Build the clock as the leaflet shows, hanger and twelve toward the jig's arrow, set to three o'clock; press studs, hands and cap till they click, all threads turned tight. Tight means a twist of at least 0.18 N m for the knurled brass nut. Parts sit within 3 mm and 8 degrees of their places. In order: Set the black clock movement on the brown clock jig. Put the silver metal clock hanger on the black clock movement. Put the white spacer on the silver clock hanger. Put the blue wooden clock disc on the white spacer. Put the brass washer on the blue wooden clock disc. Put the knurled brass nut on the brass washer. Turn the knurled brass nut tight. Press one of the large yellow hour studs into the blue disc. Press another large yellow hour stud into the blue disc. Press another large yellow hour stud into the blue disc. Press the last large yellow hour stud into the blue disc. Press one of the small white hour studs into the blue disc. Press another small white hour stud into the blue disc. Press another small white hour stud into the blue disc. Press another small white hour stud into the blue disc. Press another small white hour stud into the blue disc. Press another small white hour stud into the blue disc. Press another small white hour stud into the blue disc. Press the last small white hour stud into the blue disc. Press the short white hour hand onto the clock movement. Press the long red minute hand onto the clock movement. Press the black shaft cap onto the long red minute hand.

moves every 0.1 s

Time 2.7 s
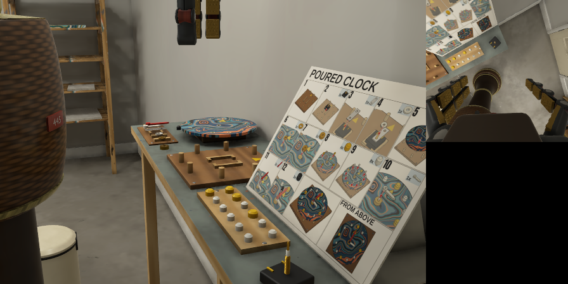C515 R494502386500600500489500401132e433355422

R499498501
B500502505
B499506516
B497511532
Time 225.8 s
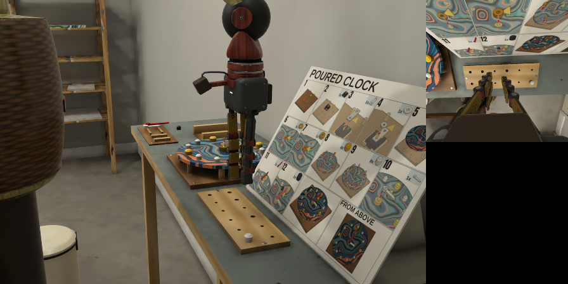C515 R513565441500600501531501405024e464403454

R500503446499500499500
R499505450
R500506455
R499509464
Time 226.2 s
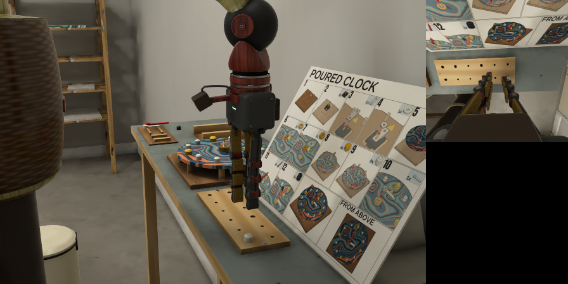C515 R514568420501600501531501405023e463408441

R500510471
R499510481
R498510490
R498507497
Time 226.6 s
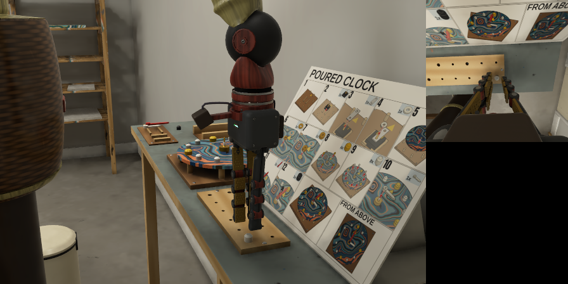C515 R514573413501600501531500405023e463413435

hold
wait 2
R499498501
hold
hold
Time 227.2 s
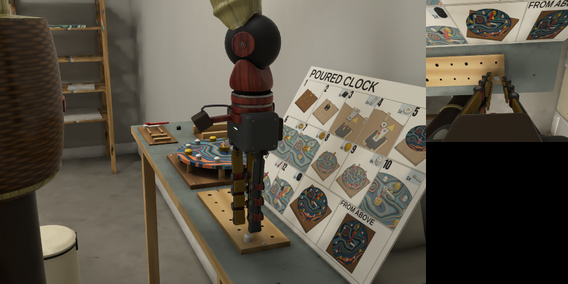C515 R514573413501600500531500405024e464414435

R499498502
hold
hold
hold
R498505500
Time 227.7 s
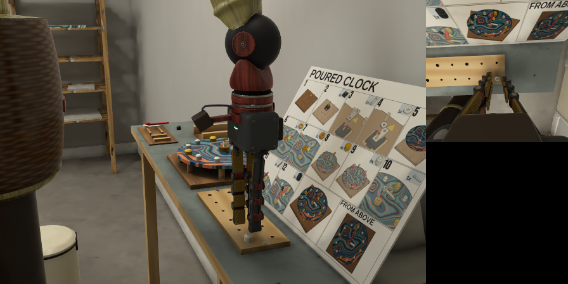C515 R514573413501600500531500405024e464414435

R497511499
R496513499
R498509500500500500477
R499504501
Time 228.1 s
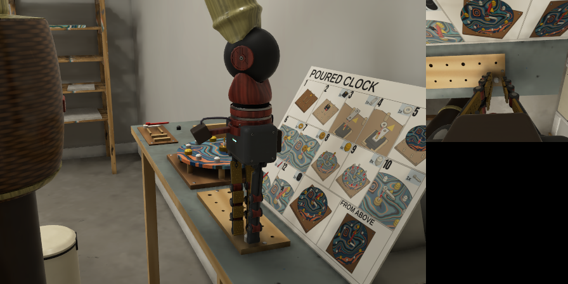C515 R513578413500600500531500405024e465418434

R499500501
hold
hold
hold
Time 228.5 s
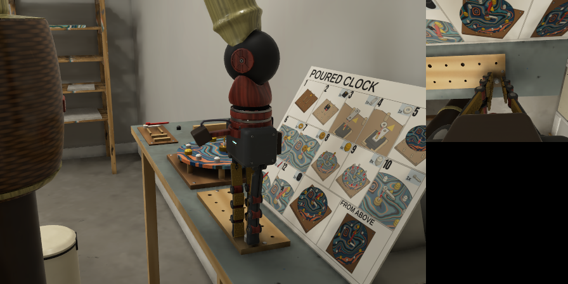C515 R513579413501600500531500405016e465419434

hold
hold
hold
R499491501
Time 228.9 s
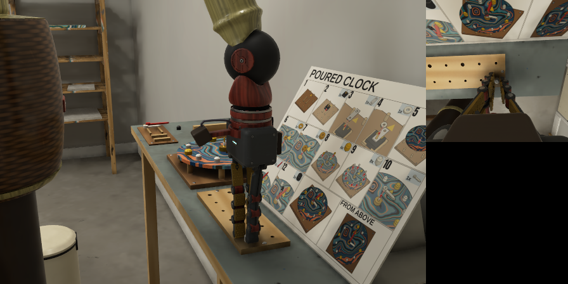C515 R513579413500600500531500405012e465419434

R499482502
R499472508
R499469518
R502472532
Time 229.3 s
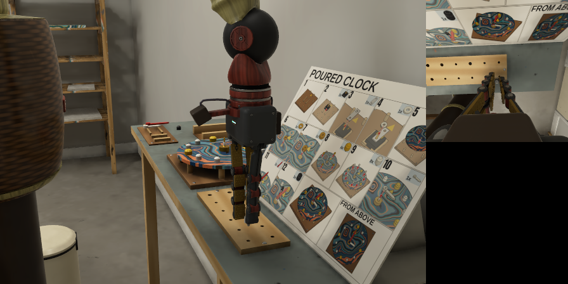C515 R513571415501600500531500405012e463410438

R503479543
R504487551
R504493553
R503497553
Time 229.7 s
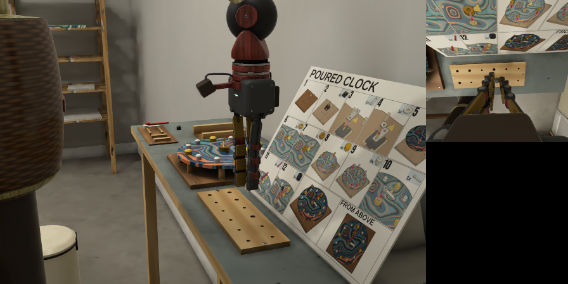C515 R515564436501600499531499405012e464404450

R502497553
R503497553
R503497554
R503498554
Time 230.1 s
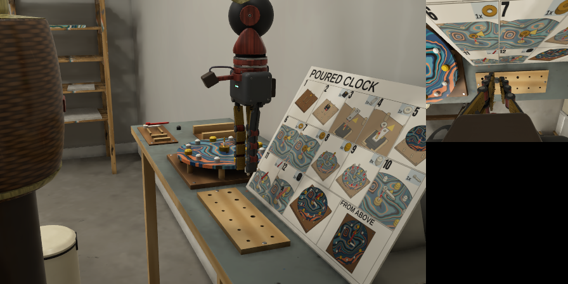C515 R517564455500600500531499405012e466403464

R504497554
R504497554
R504497553
R503498553
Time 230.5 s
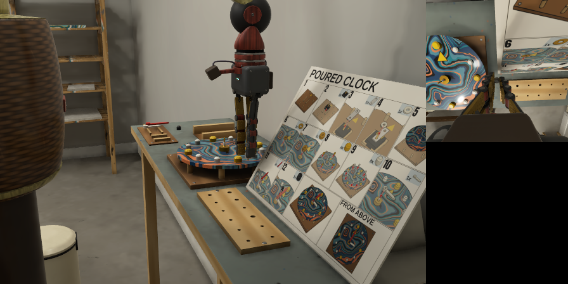C515 R518563481501600500531499405012e466402479

R503498553
R503498553
R504498553
R504498553
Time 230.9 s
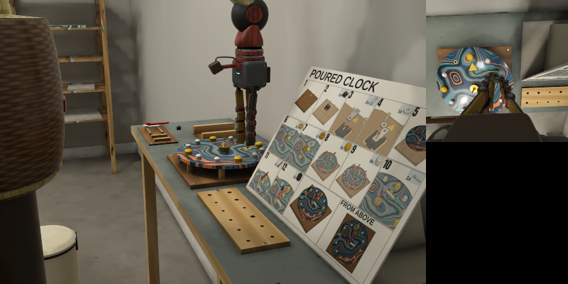C515 R520563503501600500531500405012e466404493

R503498552
R503498547
R503499542
R502500534
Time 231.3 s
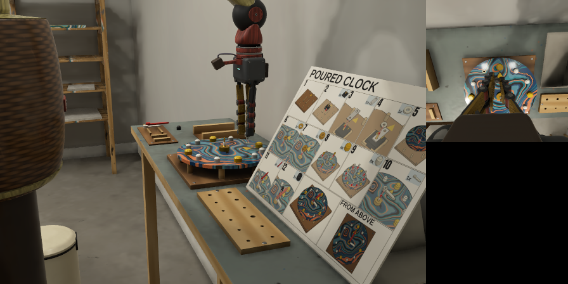C515 R521563524501600500531500405012e465406505

R502502526
R502504516
R500507507
R499505501
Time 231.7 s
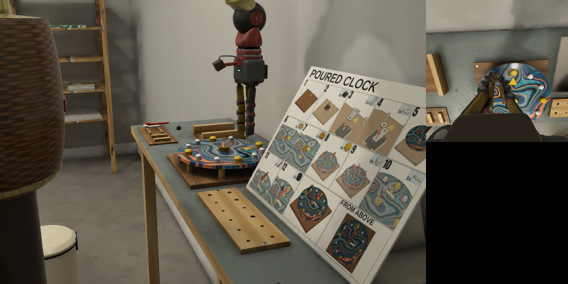C515 R522565532500600500531500405012e465410510

hold
hold
hold
hold
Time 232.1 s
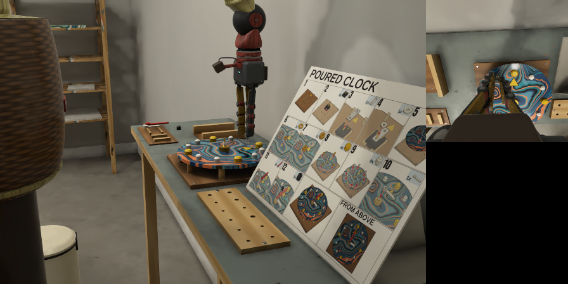C515 R522566532501600501531500405012e465410510

R499499498
R499499497
hold
hold
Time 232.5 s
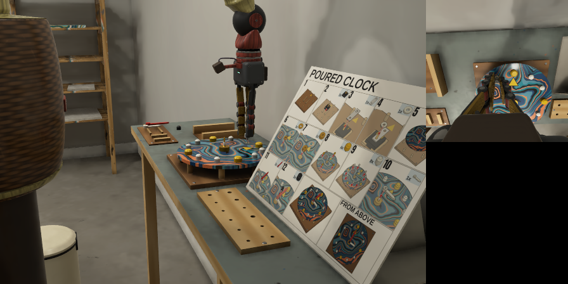C515 R522566532501600500531500405012e465410510

hold
R500499499
R500501499
R500503499
R500504499
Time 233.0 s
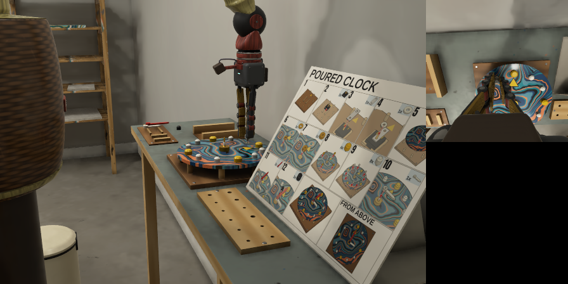C515 R522567532500600500531500405012e466411510

R499504499
R499504499
R499504499
R499504498
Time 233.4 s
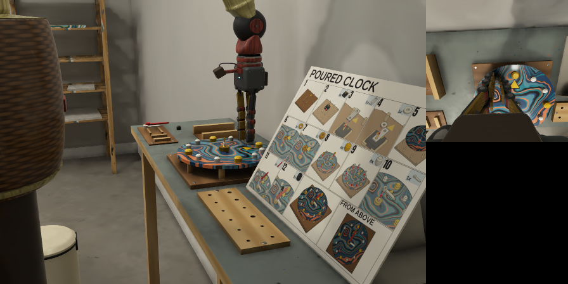C515 R522570532500600500531500405012e466413510

R499504498
R499506499
R499508499
R499510499
